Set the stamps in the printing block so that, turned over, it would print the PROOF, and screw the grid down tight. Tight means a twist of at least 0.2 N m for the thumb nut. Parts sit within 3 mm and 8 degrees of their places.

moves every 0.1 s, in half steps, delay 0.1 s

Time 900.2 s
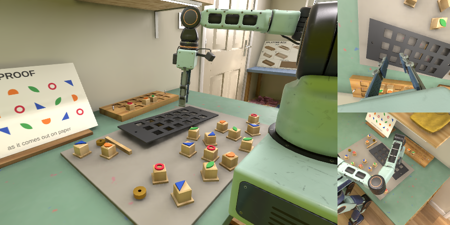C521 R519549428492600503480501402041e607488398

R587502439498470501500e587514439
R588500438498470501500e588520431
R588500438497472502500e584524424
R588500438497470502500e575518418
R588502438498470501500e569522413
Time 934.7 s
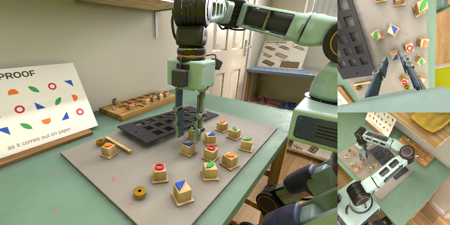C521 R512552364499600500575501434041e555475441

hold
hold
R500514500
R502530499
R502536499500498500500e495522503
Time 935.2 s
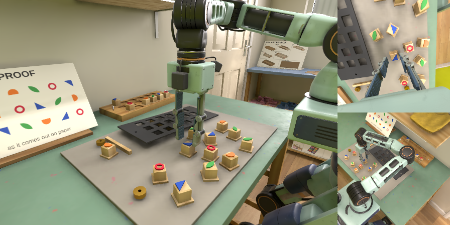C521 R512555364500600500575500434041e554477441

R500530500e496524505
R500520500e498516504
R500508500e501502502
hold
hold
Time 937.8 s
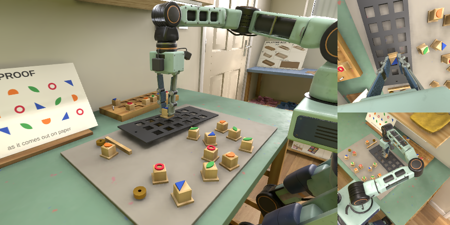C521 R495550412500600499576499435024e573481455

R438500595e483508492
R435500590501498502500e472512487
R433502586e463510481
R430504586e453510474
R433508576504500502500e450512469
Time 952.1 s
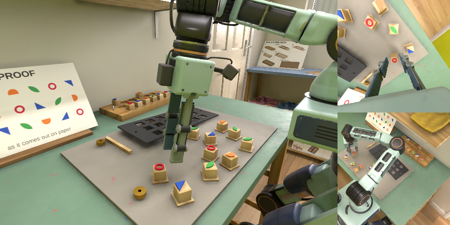C521 R503548335484599495532500405040e539472422

R517516436499492498500
R510516462
R503512483
R501506494
hold
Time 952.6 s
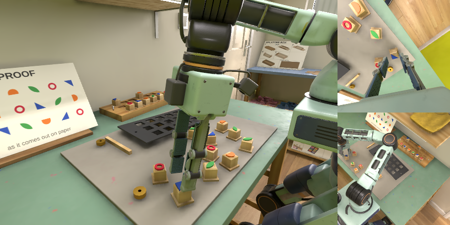C521 R505552325485599495535500406040e535473414

R500500500
hold
R500502500
R502514499
R501528497
R501532497e494520502
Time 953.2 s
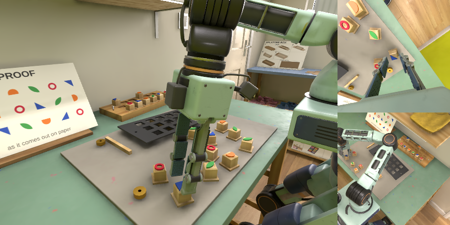C521 R505555325485599494535500406040e534474414

R500530500e494522502
R501520502
R500508500
hold
R500500500500500500473
hold
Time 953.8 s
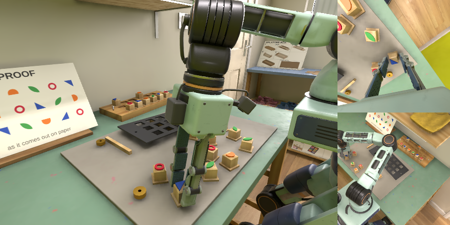C521 R505559325485599494535500406040e533477414

hold
hold
hold
hold
R500496500
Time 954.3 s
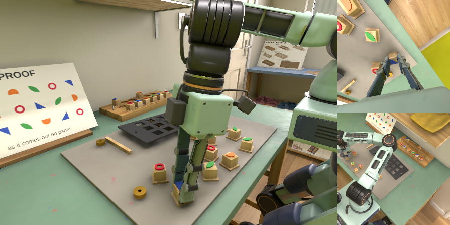C521 R505559325485599494535500406024e533477414

R500478500
R501460504
R498450518500502500500e517478522
R494450538500504500500e526478535
R490464567500510500500e537484555
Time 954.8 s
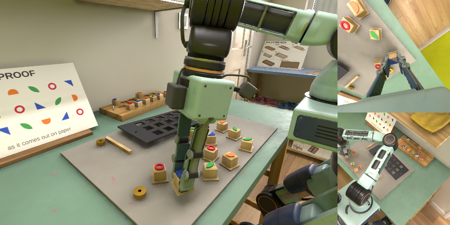C521 R505551328485599494534500406024e537472418

R485482589500514500500e546494568
R484496602500518500500e553502575
R484500605502520499500e554500565
R483500608502520499500e557502563
R483500608502520499500e559502559
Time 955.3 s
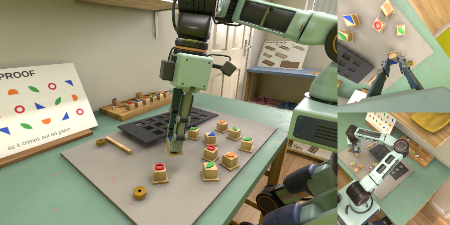C521 R501547353484599496520499402024e552472437

R483500608501520502500e560504554
R484500605503518501500e556506547
R484500605502518499500
R483500608502520499500
R483500608501520502500e553504532
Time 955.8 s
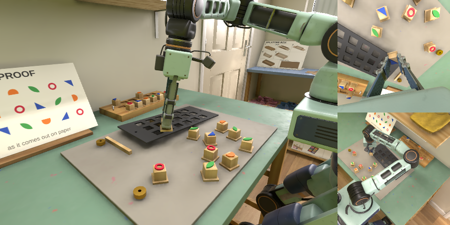C521 R497547382484599499502499400024e568473450

R484500605501520502500e549510530
R484500605500520500500e542508523
R482500606502520499500e538506520
R482500606503520501500e533506516
R484500605503520501500e532506515
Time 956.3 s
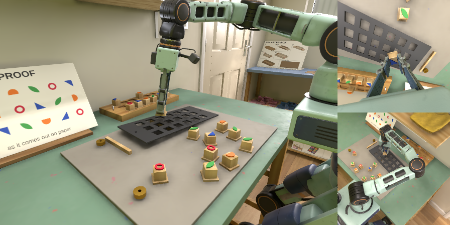C521 R492547412484599502483499401024e580475457

R485500607500518500500e527504511
R483500608500518500500e521508510
R484500605501520502500e514508507
R484500605503520501500e508508504
R484500605503520501500e501506502
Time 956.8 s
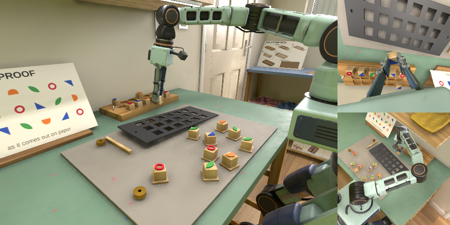C521 R488547441485599504465499406024e585478459

R482500606503520501500e496508501
R482498606503518501500e492508498
R482500606501518502500e483510497
R482500606501520502500e477512494
R482502606503520501500e469514490
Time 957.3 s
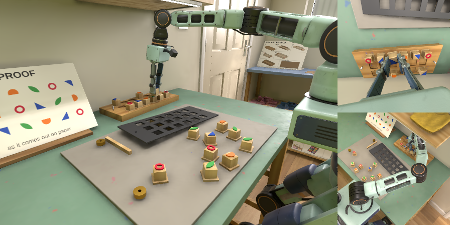C521 R484547470486599506449498414024e580481458

R482504606503520501500e458514485
R482508599503518501500e452514479
R485516585504512502500e452518482
R486522565504506502500e459524482
R491520540
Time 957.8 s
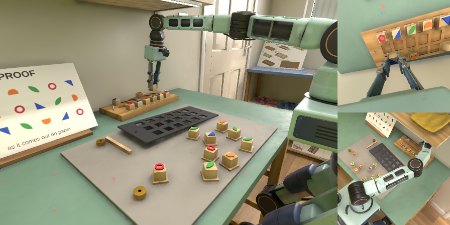C521 R480550496487599508437498423024e568486453

R494516516
R496508505
hold
hold
hold
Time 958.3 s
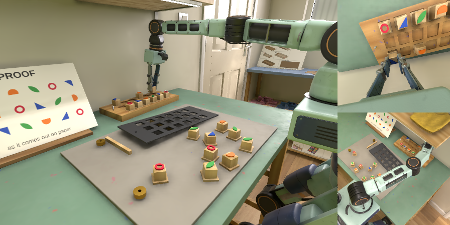C521 R479553500487599509436499423024e566488452

R499506498
R499512498
R500514500
R500514500
R500514500
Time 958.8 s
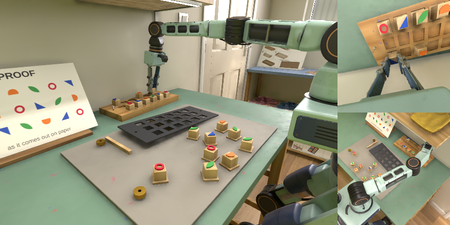C521 R479555500487599509436499423024e566489452

R500512500
hold
hold
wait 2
R500502500500500500510
R500502500500500500508
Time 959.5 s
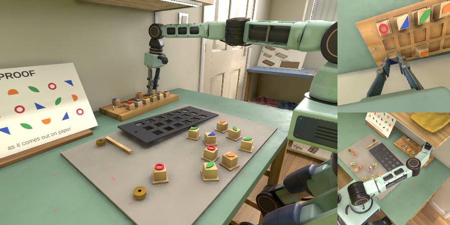C521 R479557500487599509436499423026e566490453

hold
hold
R500492500
R500480500
R500470500
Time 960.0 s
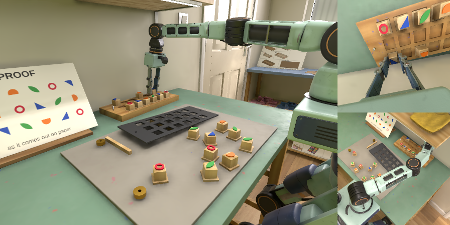C521 R479555500487599509436499423032e567489453

R499468498
R504472495
R511482488
R528494474500498500508e548492528
R549498455499492498500e583492538
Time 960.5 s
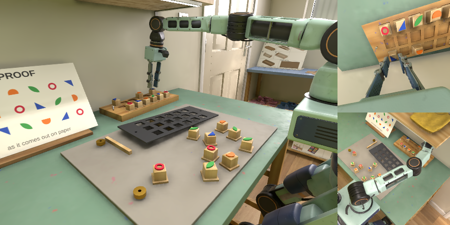C521 R482549497487599510437499422033e572485455

R564500438499490498500e595484537
R569500427499488498500e595482530
R569502420496486498500e582482522
R565500418495486496500e569484514
R559500412494486494500e556486508
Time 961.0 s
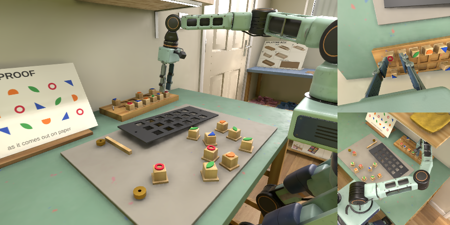C521 R500549477487599509446500416041e597480462

R552500409494486494500e547490505
R547502405496486493500e536492503
R542502402496486493500e524490500
R534500400496486493500e512492499
R527500397496486493500
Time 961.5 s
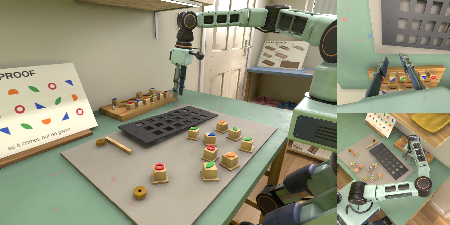C521 R512549451490599505458501409041e606477463

R522502396496486493500
R516502395497486495500e478492496
R512500396497486495500e468496495
R511500394496486493500e457494493
R509500395496486493500e449492489
